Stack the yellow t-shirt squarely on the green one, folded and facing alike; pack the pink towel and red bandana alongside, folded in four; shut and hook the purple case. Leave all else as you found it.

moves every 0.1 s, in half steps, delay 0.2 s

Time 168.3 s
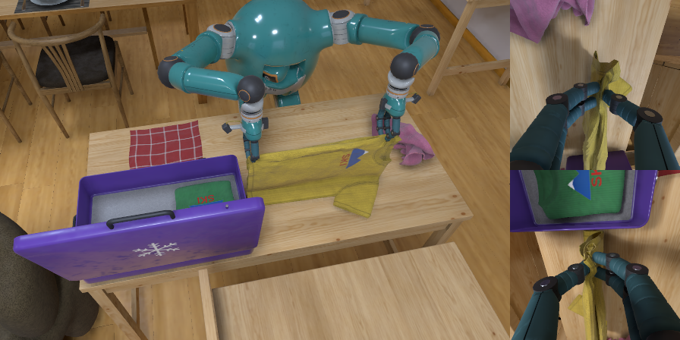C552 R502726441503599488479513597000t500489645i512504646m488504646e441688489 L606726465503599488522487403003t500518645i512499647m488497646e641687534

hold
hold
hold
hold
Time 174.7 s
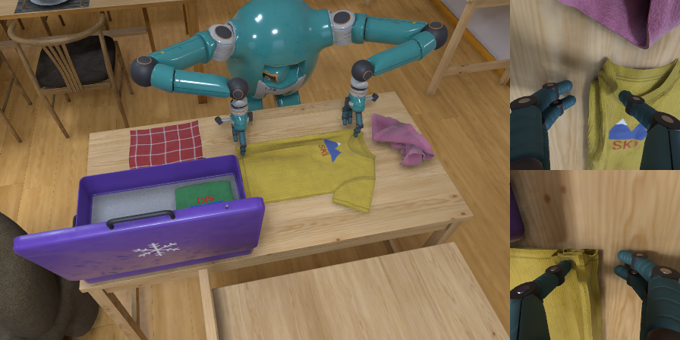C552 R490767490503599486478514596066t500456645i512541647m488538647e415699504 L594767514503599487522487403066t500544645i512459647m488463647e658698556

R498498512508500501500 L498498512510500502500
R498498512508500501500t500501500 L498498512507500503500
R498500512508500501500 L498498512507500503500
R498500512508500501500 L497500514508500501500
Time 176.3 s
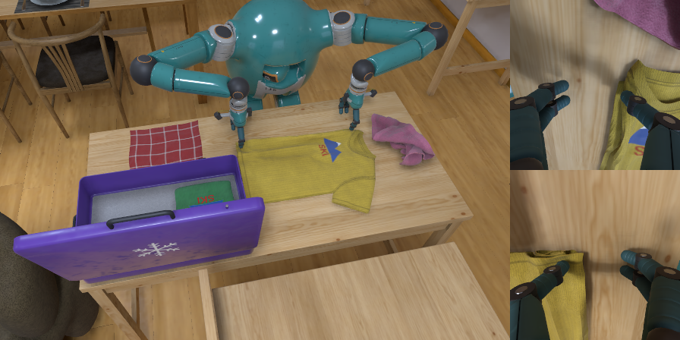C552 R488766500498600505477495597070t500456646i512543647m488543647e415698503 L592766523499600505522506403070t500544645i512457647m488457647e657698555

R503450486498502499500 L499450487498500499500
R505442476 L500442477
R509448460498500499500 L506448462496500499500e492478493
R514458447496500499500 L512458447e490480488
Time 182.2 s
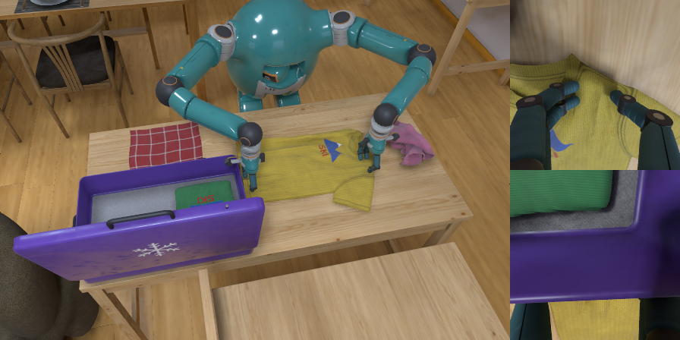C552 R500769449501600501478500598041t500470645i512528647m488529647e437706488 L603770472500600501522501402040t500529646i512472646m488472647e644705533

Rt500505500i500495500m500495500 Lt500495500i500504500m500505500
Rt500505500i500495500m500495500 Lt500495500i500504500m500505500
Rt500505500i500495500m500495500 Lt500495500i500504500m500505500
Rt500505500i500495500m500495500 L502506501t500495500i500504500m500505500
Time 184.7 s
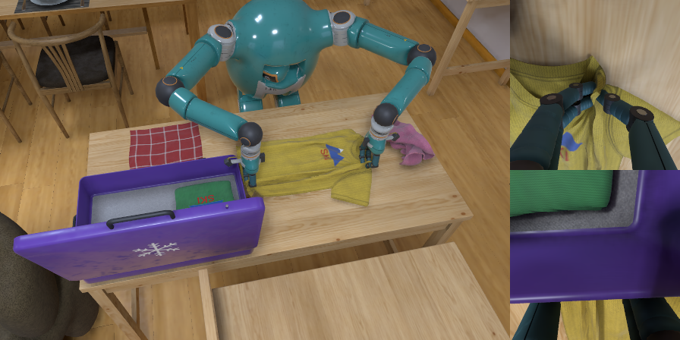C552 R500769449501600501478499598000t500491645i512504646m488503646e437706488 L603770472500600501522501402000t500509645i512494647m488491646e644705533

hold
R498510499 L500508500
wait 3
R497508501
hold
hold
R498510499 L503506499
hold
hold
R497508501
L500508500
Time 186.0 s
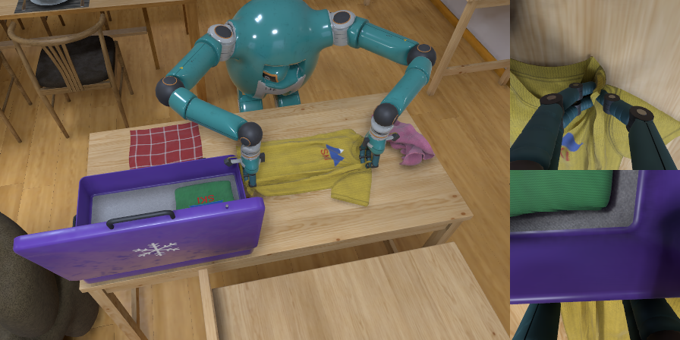C552 R500769450501600500478500598000t500491645i512503646m488503646e436706488 L603770472500600501522501402000t500508645i512494646m488492646e644705533

hold
R498510499
hold
L501506498
hold
R497508501
L500508500
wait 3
R497500501 L502498501
R497488503 L501486503
R498472506 L502470505
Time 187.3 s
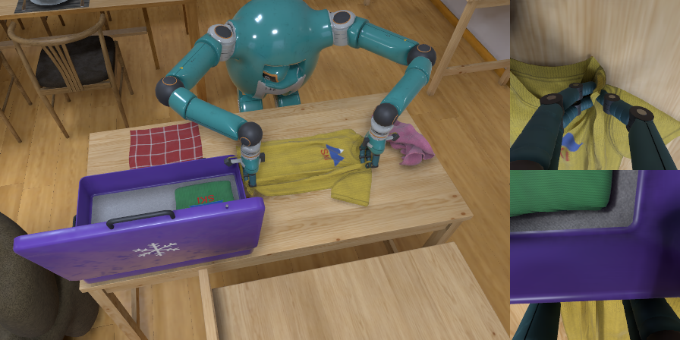C552 R500769450501600500478500598000t500491645i512503646m488503646e436706488 L603770472500600501522501402000t500508645i512494646m488492646e644705533

R498458510 L500458511
R497454514 L499454515
R495456513499500502500 L498454516
R496458516 L498456516
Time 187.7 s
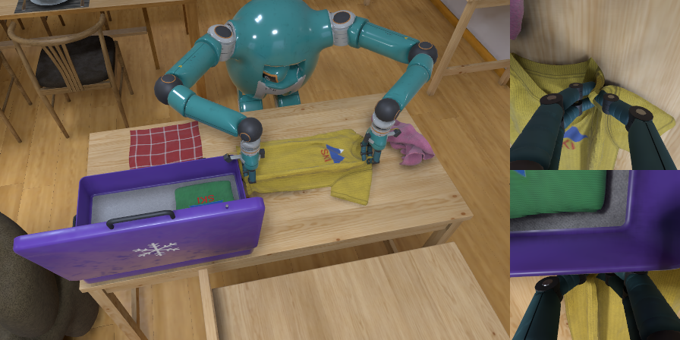C552 R500764451500600501478499598000t500491645i512503646m488503646e436704489 L603765473500600501522501402000t500507644i512494646m488494646e644702534

R497458520 L499456519
R494458521 L498458523
R494458521 L497460525500500500500
R494462526 L494460526
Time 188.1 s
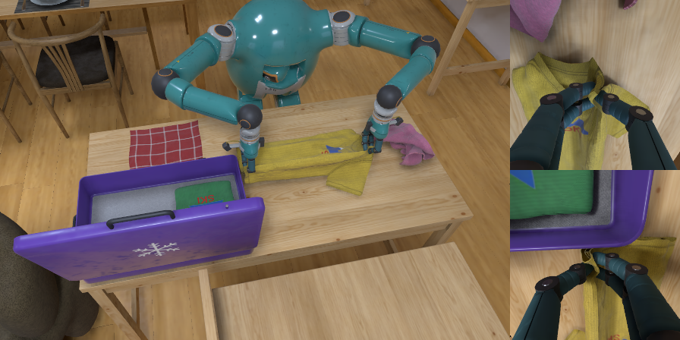C552 R499754455499600500478499598000t500491645i512503646m488503646e434700490 L603755476500600501522501402000t500507644i512494646m488494646e646698537

R494462528 L496462528
R493464529 L495466530
R492466531 L494466532
R492468533 L492468533
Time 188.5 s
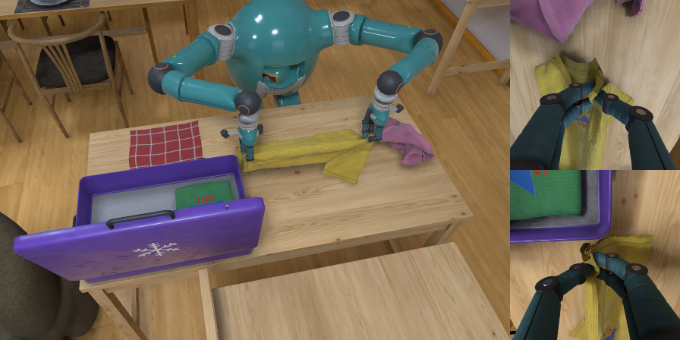C552 R497746460499600500478500598000t500491645i512503646m488503646e431696492 L602746482500600500522501402000t500507644i512494646m488494646e648694540

R493470536 L491470535e507478520
R492472538e484482515 L492472538
R492474538e485478516 L491476540
R491478540 L491478540
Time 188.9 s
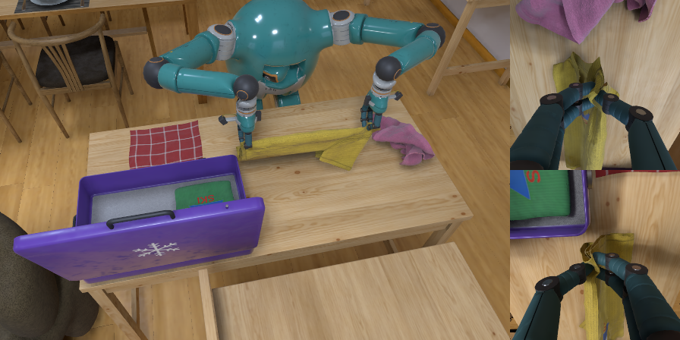C552 R496739467499600500478500598000t500491645i512503646m488503646e428693495 L600739489500600500522500402000t500507644i512494646m488494646e649690544

R491480541 L491480541
R491480541 L493482542
R490482543 L492482544
R490484543 L492484544
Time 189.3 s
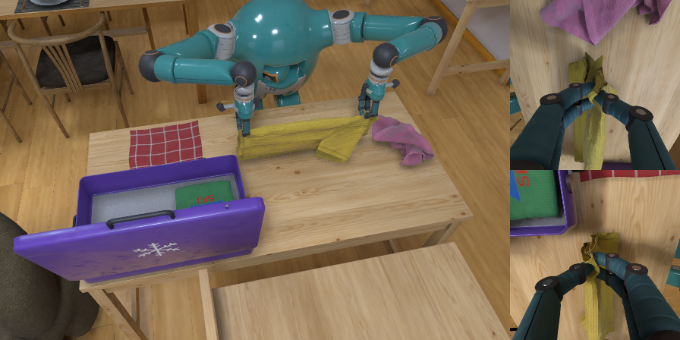C552 R494734476499600500478500598000t500491645i512503646m488503646e425689498 L598735498500600500522500402000t500507644i512494646m488494646e651687548

R490486543 L490486543
R492488544 L490488543
R490490543 L492490544
R493492536 L493494536
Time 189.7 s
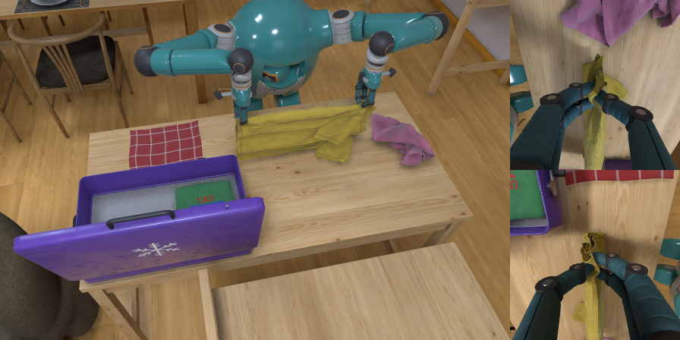C552 R492730485499600500478500598000t500491645i512503646m488503646e421687502 L596731507500600500522500402000t500507644i512494646m488494646e653686553

R494496526 L494496526
R497498514 L497500514
hold
hold
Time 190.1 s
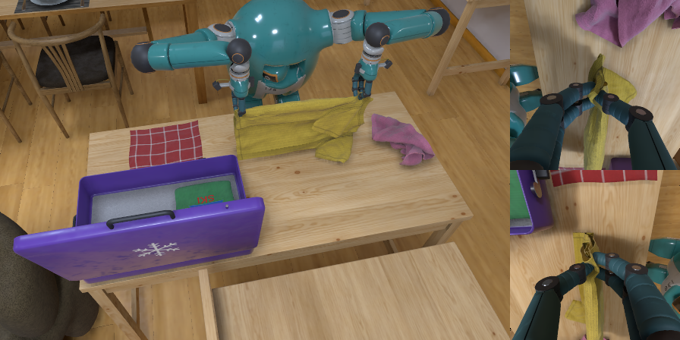C552 R490729493499600500478500598000t500491645i512503646m488503646e419686504 L594729515500600500522500402000t500507644i512494646m488494646e654685556

hold
hold
hold
hold
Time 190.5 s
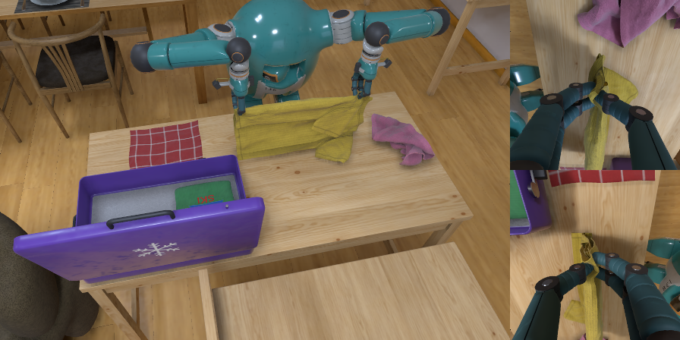C552 R490729493499600501478499598000t500491645i512503646m488503646e418686504 L594730516500600501522501402000t500507644i512494646m488494646e654685557

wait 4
R498502506 L499502508
R497506514 L497504514
R495514518 L495514518498500499500
R496524516501500498500 L495522518
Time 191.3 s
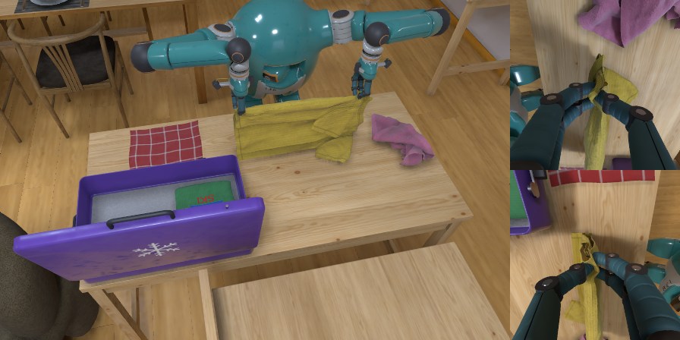C552 R490729494499600501478499598000t500491645i512503646m488503646e418686505 L594730516500600501522501402000t500507644i512494646m488494646e655685557

R500528500 L499528504502500501500
R503528486504500500500 L503528486506500502500
R506524474506500500500 L506524474506500500500
R505522470506500502500 L507520471504500500500
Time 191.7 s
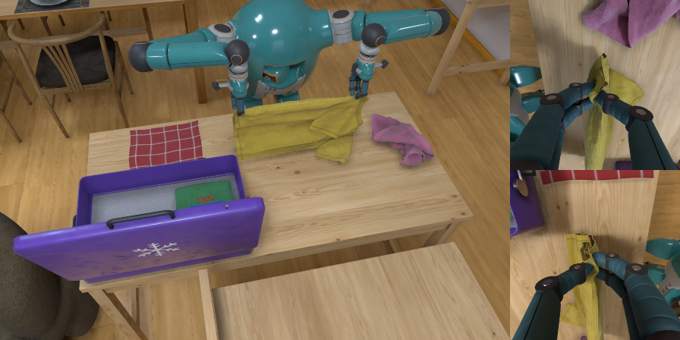C552 R489733496500600501478499598000t500491645i512503646m488503646e417687506 L593734519500600500522501402000t500507644i512494646m488494646e655686558

R506520468504500501500 L508518469504500501500
R507518471504500501500 L508520469504500501500
R508520469504500501500e513504488 L508520469504500501500e493502485
R506520468504500501500 L508520469504500500500e492504482
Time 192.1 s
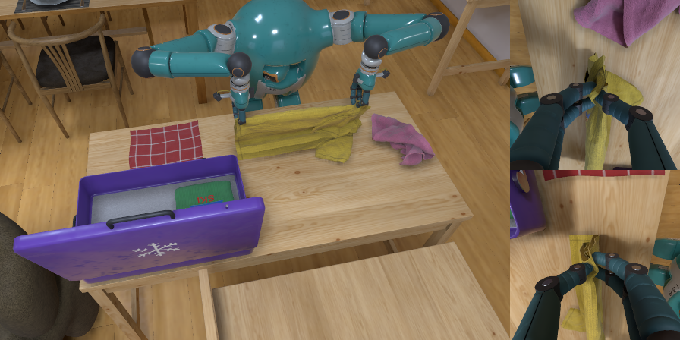C552 R491738490499600505478495597000t500491645i512503646m488503646e419690503 L594739513499600505522505403000t500507644i512494646m488494646e655688554

R505522470504500501500 L505520470504500500500
R504524472504500501500 L505522470504500501500
R506522472504500500500 L507524471504500501500
R506522472504500500500 L507524471504500501500
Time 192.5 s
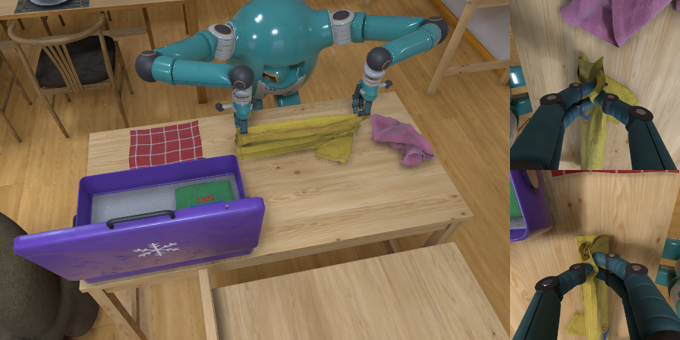C552 R492742484498600508478491597000t500491645i512503646m488503646e422692500 L596743507499600508522508403000t500507644i512494646m488494646e653690550

R504524472504500501500 L506522472504500501500
R504524472504500501500 L506522472504500501500
R506524472504500501500 L506524472504500500500
R507524471504500501500 L506524472
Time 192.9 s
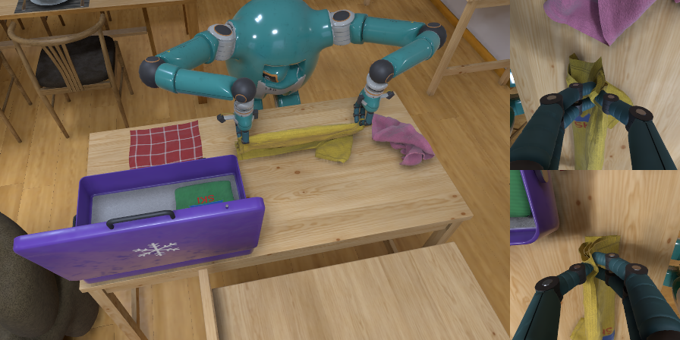C552 R493747478498599512478488597000t500491645i512503646m488503646e425695496 L597748500497599512522512403000t500507644i512494646m488494646e651693546

R505522470 L505524470502500501500
R504522472504500501500 L505522470504500501500
R504524472504500501500 L506522472504500501500
R506524472504500500500 L506524472504500501500
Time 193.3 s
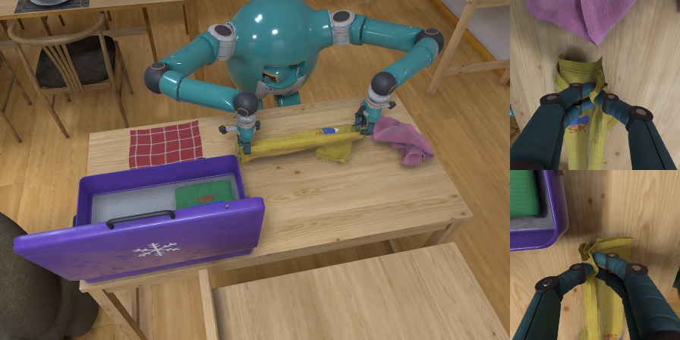C552 R495752472497599515478485596000t500491645i512503646m488503646e429698493 L599753494497599514522515404000t500507644i512494646m488494646e649696542

R506522472 L507524471
R507522471502500501500 L507522471503500499500
R507522471502500501500 L507522471503500499500
R505524470502500501500 L507522471502500501500
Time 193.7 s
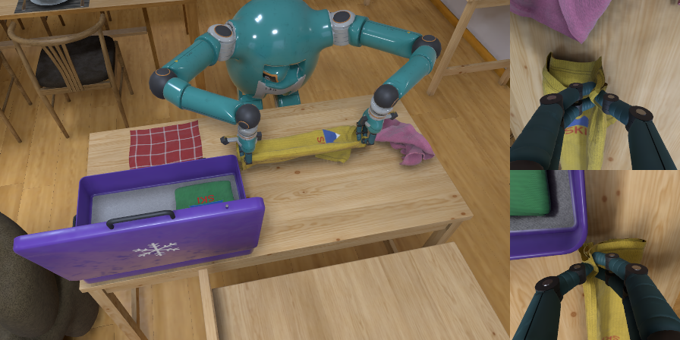C552 R496757466497598518478482596000t500491645i512503646m488503646e432701491 L600758488496598517521518404000t500507644i512494646m488494646e647699537

R504524472502500501500 L507522471502500501500
R506522472502500501500 L507522471502500501500
R507520471504500501500 L507520471502500501500
R507520471 L506520472502500501500
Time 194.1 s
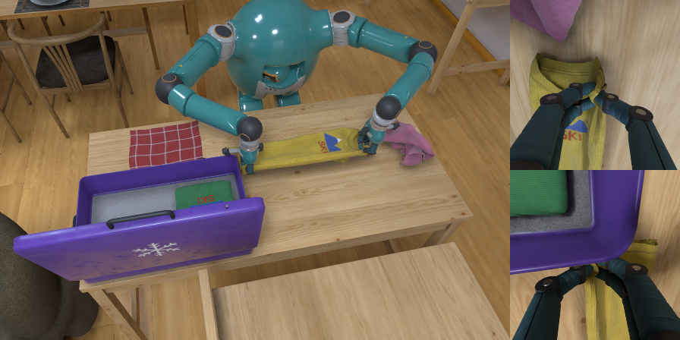C552 R497762459496598520478480596000t500491645i512503646m488503646e437704488 L601763482496598520521520404000t500507644i512494646m488494646e644702533

R505518476502500501500 L507518477502500501500
R502512484 L504512484502500501500
R501506492 L501506492
hold
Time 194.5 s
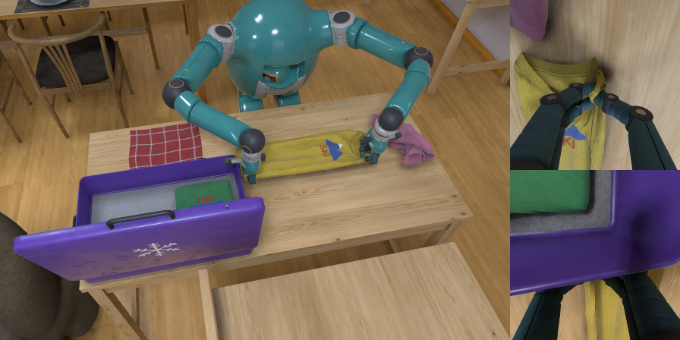C552 R499766453495597522478477595000t500491645i512503646m488503646e442707486 L603767476495598521521522405000t500507644i512494646m488494646e640705529

hold
hold
L501498498
R499498497498500499500t500523486i500484490m500484490 L501498496498500499500t500479487i500516491m500514492
R500496496496500500500t500500497i500507499m500507499 L501498496494500498500t500502497i500495498m500494499
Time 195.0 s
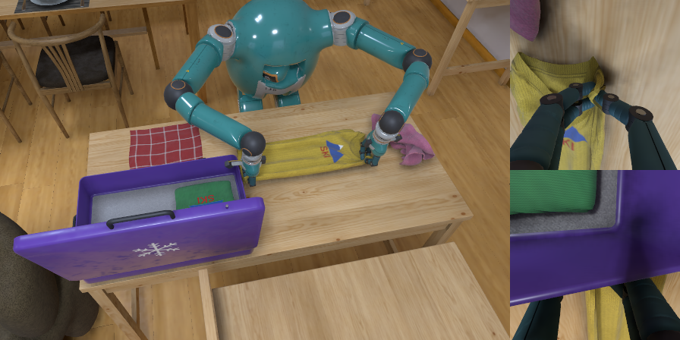C552 R499767452495597522478477595000t500491645i512503646m488503646e443707485 L603768475495597522521522405000t500507644i512494646m488494646e639706528

R500496494494500500500t500476501i500524501m500524501 L501496496493498497500t500526501i500476500m500474501
R502496494493500497500t500470501i500529501m500530501 L501496496494498498500t500532502i500473501m500472502
R502496494493500497500t500471501i500530500m500531500 L502496494494500498500t500531502i500471501m500472501
R500496494494500500500t500486500i500517500m500518500 L502496494494500498500t500515500i500484500m500486500e504490506
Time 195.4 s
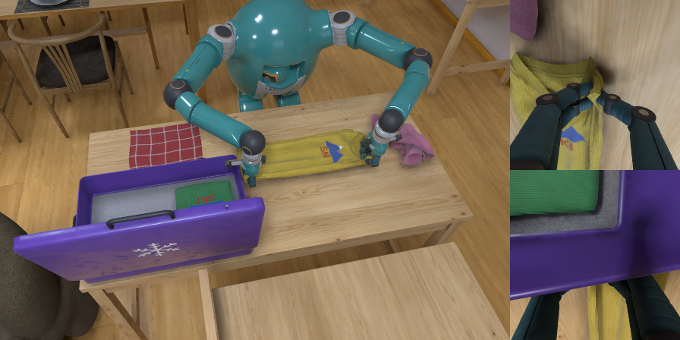C552 R499767452495598519478480596006t500487644i512510646m488510646e443707486 L603768474496598519522519404007t500512643i512488645m488487645e640705529

R500496494494502500500t500496500m500508500e497490501 L502496494494500500500t500504500i500493500e504490506
R502496494494500498500m500501500 L500498494494500500500m500499500
R502496494494500498500 L500498494494500498500
R501500496494500500500 L500500494494500498500
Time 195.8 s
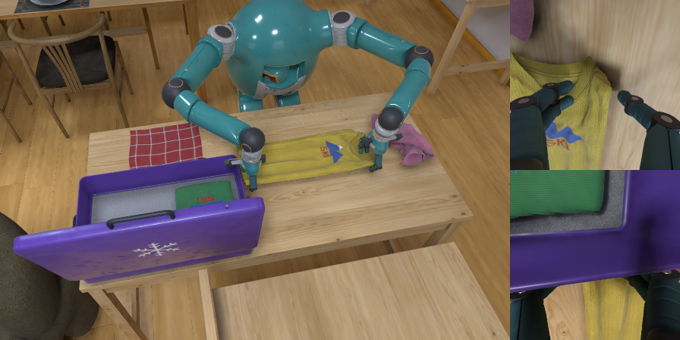C552 R499766450496599514479485597060t500460645i512537647m488538647e441706486 L604767473497599515522515404061t500540645i512463646m488462647e641704530

R500498494492500499500 L500496494492500499500
R501498492493500497500 L502496494492500499500
R502498494494500498500 L503498493494500498500
R502498494494500500500 L501498492494500498500
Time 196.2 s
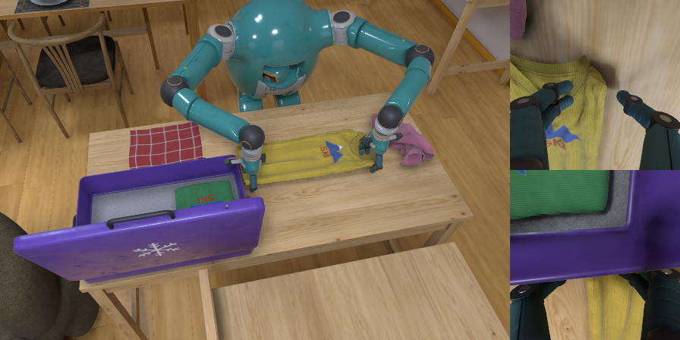C552 R500765449498600509478490597059t500461645i512538647m488538647e440705487 L604766471498600510522510403060t500539646i512462647m488462647e641703531

R501498492494500500500 L500498494494500500500
R500498494496500499500 L502498494
R501498496496500499500 L501500496496500499500
R501500498 L501500498
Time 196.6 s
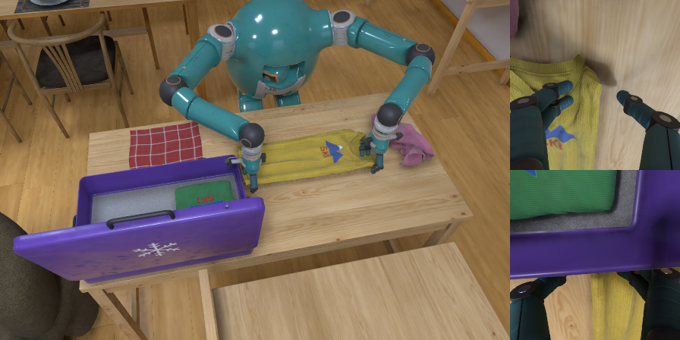C552 R500765447499600505478495597059t500461645i512538647m488538647e440704487 L604766470499600505522505403060t500539646i512462647m488462647e642703531

hold
hold
hold
R501488498 L500486500
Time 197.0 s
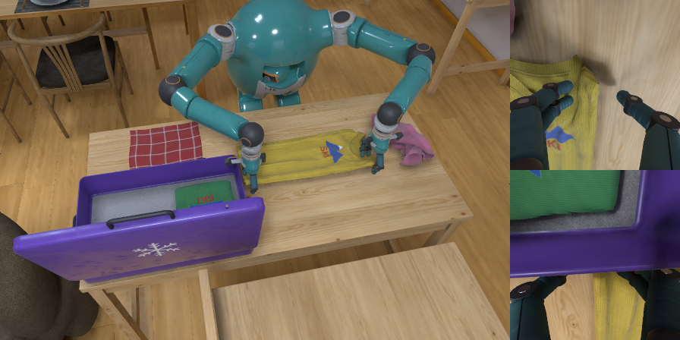C552 R500765447499600503478497598059t500461645i512538647m488538647e439704487 L604766469500600503522503403060t500539646i512462647m488462647e642703531

R501474498498500499500 L499472502497500501500
R502458501496500499500 L499456504496500500500
R504450501496500499500 L495448507496500500500
R507446505 L488446515
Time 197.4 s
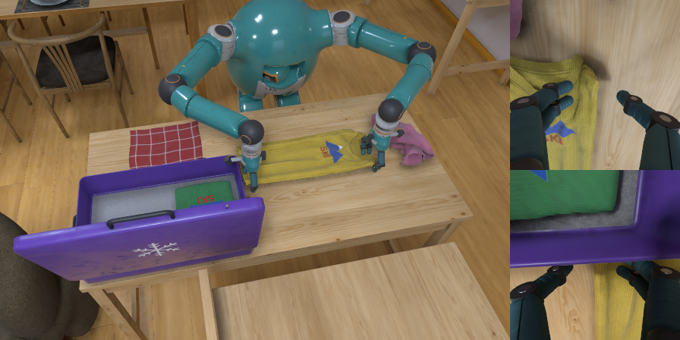C552 R500761446499600502478498598059t500461645i512538647m488538647e439703487 L604762470499600502523502403060t500539646i512462647m488462647e642702532

R510450508 L483450523
R515456512 L476454529
R517460513 L475460533
R514468509 L479468528
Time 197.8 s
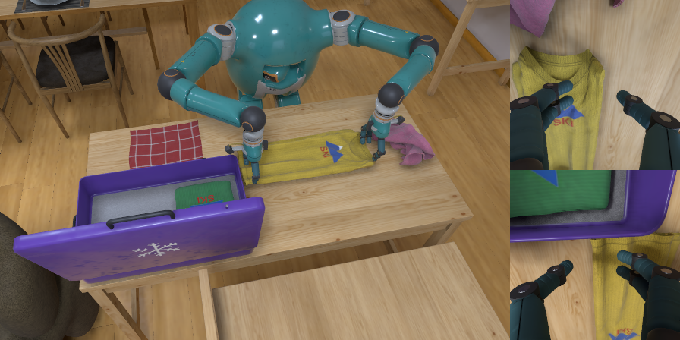C552 R502750448500600501478499598059t500461645i512538647m488538647e439699488 L601751473499600500523500403060t500539646i512462647m488462647e643697534

R511478506 L484478520
R505490504 L490490509
R501496503
L500500500500502500500
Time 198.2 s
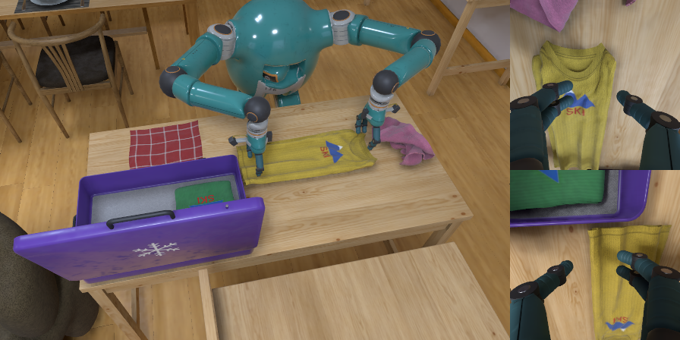C552 R505744450500600501478499598059t500461645i512538647m488538647e441696488 L597745478499600500523500403060t500539646i512462647m488462647e644694536

L500500500
R502500501498498499500t500499500i500501500m500501500 L497500501500498500500t500501500i500499500m500499500
R506500500498494499500 L492500505500492500500
R514500503500486500500 L484500509500486500500
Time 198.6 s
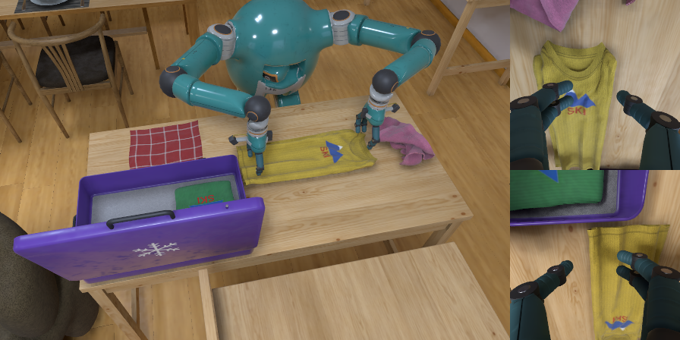C552 R505744450500600501478499598059t500461645i512538647m488538647e441696488 L597744478500600500522500402060t500539646i512462647m488462647e644693536

R523502507500476500500m500501500 L473500513500478500500i500499500e493492495
R529502507500470500500 L465502519500472500500e491488495
R531502508500468500500 L462502520500468500500
R531502510500468500500 L462502520500468500500
